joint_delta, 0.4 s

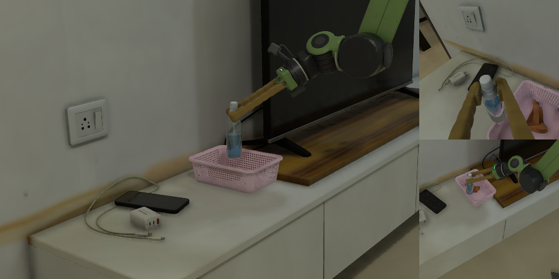R joints -50 62 159 47 49 120, 488 758 202, -1 86 -51, 100 2 0, 23. Torso joints 68. Camera -997 946 563, 96 -8 -27, -10 -99 -4

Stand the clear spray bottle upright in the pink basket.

R541543523509525483497
